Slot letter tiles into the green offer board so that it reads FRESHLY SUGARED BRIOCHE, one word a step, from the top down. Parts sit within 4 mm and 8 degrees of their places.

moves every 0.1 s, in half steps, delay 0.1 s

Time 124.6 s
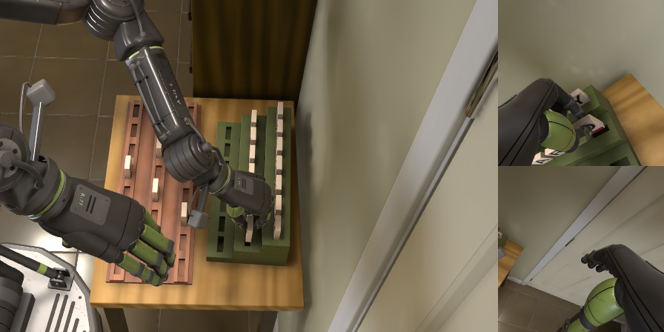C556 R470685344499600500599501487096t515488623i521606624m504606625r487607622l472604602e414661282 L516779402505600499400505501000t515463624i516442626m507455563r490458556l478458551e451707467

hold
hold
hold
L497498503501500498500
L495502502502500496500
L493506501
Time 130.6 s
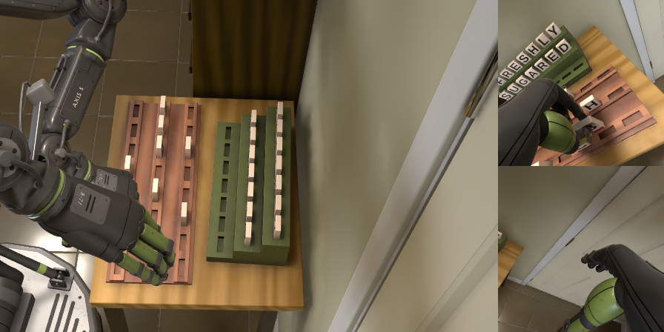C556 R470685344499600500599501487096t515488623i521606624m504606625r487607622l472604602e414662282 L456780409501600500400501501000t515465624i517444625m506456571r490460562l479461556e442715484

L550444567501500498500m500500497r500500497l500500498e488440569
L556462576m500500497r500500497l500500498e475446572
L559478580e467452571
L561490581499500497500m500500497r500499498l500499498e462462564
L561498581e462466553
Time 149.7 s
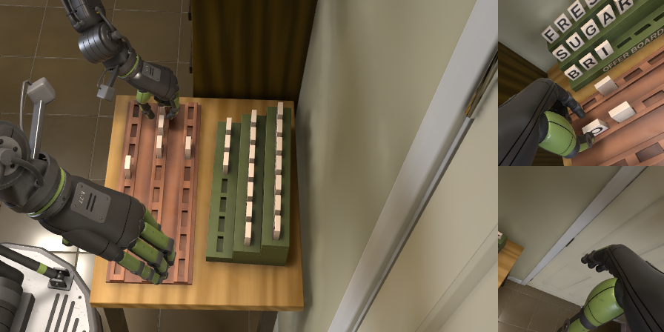C556 R470685344499600500599501487096t515488623i521606624m504606625r487607622l472604602e414662282 L469788473501600499400501501012t515473625i515434625m506457573r490460566l479461559e408693523

hold
hold
L498504499502500501500
L500514500t500498500i500502501
L498522499t501494499i501503500
L498522499t500496500i500503500
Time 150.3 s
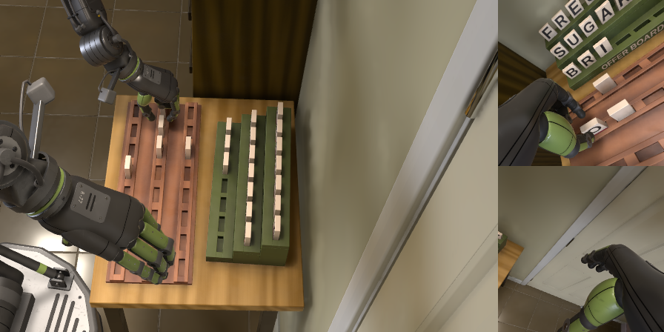C556 R470685344499600500599501487096t515488623i521606624m504606625r487607622l472604602e414662282 L469791473500600500400500501010t515471624i515435626m506457573r490460566l479461559e409694522

L500518500t500495500i500506500m500500501
L498512499501500498500t500496500
L498504499t500495500i501506500
Lt500496500i501506500
Lt500498500
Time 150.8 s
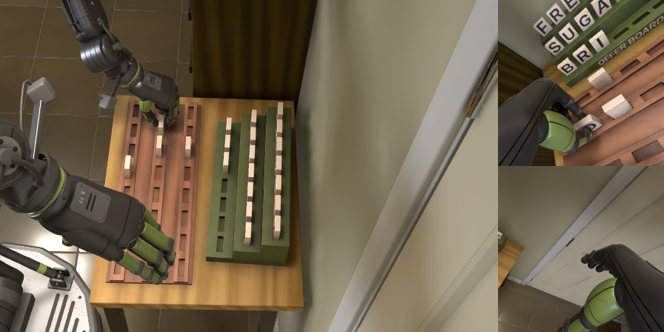C556 R470685344499600500599501487096t515488623i521606624m504606625r487607622l472604602e414662282 L469794473501600501400501501001t515465625i516442626m506457574r490460566l479461559e410696522

Lt500496498i500505498m500500499
L498488499t501491497i501508496m500500497r500500497l500500498
L499474497t501489496i502509496l501500497
L502452494i502510497m500500497r500500497
L507434490m500500497r500500497l501499497e494468508
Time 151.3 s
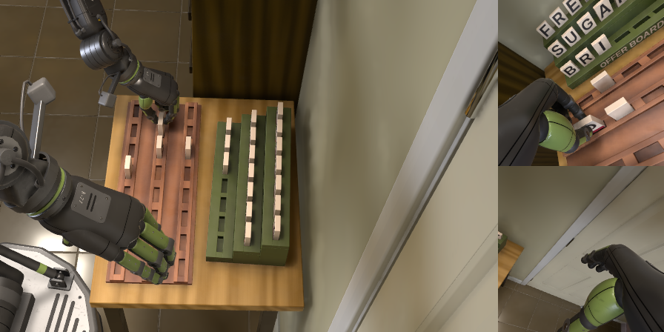C556 R470685344499600500599501487096t515488623i521606624m504606625r487607622l472604602e414662282 L470789473501600501400501501000t515464624i516443626m506457571r490460563l479461557e409694523

L518426477m500500497r500500497
L534428462m500500497r500500497l500500498
L548442449m500500497r500500497l500500498
L559458438
L563476434m500500497r500499498l500499498
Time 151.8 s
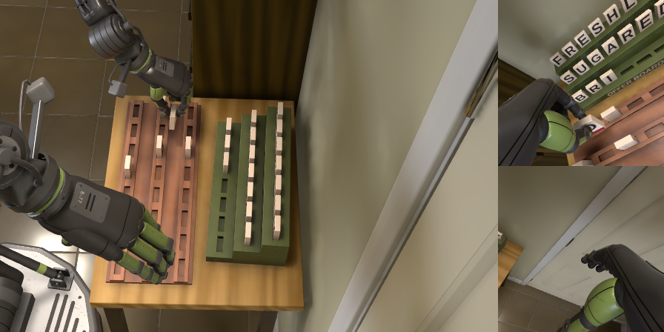C556 R470685344499600500599501487096t515488623i521606624m504606625r487607622l472604602e414662282 L480772462501600501400501501000t515464624i517443626m506457567r490460558l479460553e416690520

L566488433501500498500
L566500433
L563510434499500497500t502491497m500499498r499499499l500499499e570518439
L562526437500500496500
L555540443
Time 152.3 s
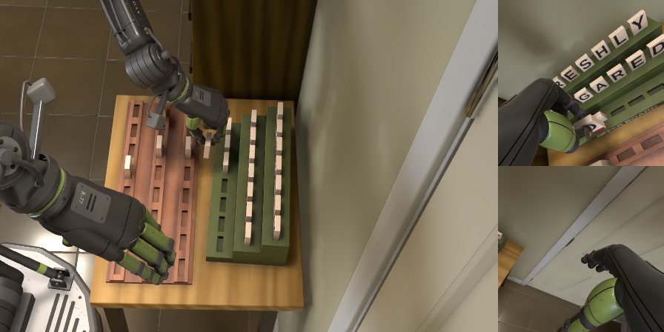C556 R470685344499600500599501487096t515488623i521606624m504606625r487607622l472604602e414662282 L499774444502600501400502501000t515464624i517443626m506456563r490459557l478458552e435696505

L536550461i501510496m500499499r500499499
L519554480499500497500
L505548493
L499536497
L497518501
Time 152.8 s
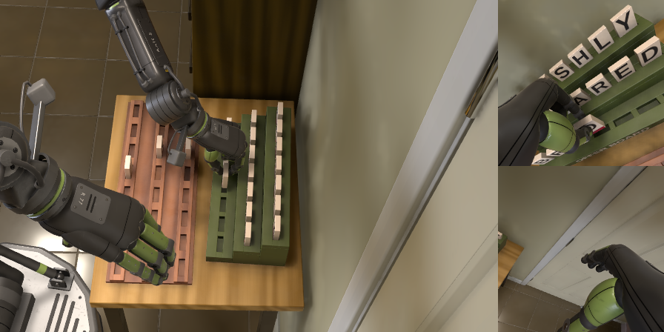C556 R470685344499600500599501487096t515488623i521606624m504606625r487607622l472604602e414662282 L504788438503600500400503501000t516464624i516443625m506455562r490458556l478458551e440704496

hold
hold
hold
L498498499501502498500
L497502501499506497500
L495506502499506497500
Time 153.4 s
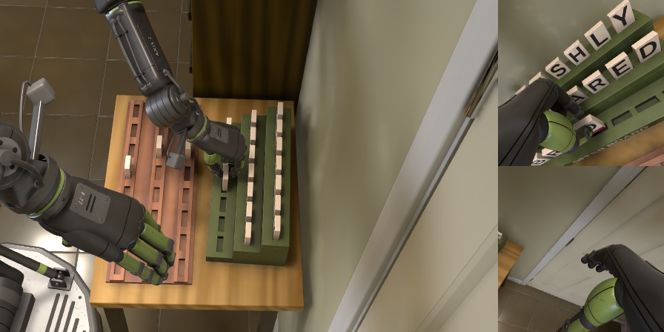C556 R470685344499600500599501487096t515488623i521606624m504606625r487607622l472604602e414662282 L504789438504600500400504503000t516464624i516443625m506455562r490458556l478458551e439705496

L497508501
L498508499e502500496
L498508499e505500493
L500508500
L498510499
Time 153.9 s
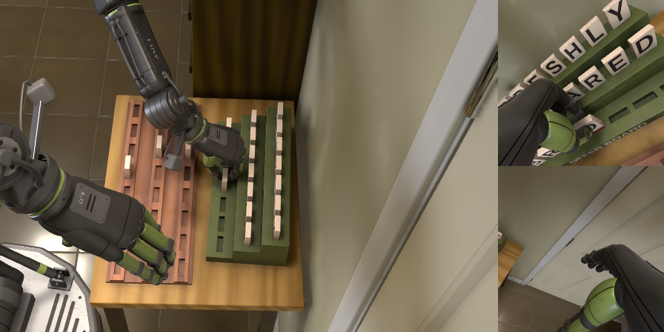C556 R470685344499600500599501487096t515488623i521606624m504606625r487607622l472604602e414662282 L504792438505600500400505504000t516464624i516444625m506455562r490458556l478458551e439706495

L498508499
hold
hold
Lt501491498r500499500
Lt501496499i501504499
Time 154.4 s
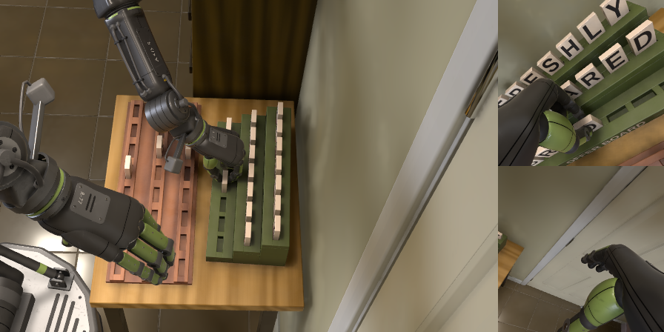C556 R470685344499600500599501487096t515488623i521606624m504606625r487607622l472604602e414662282 L504793438505600500400505504000t515465624i516443625m506455562r490457556l478458551e439707495

Lt500500499i500499500r500501500
Lt500502500i500498500r500501500
Lt500503500i499497500
hold
hold
L497488501t500499500
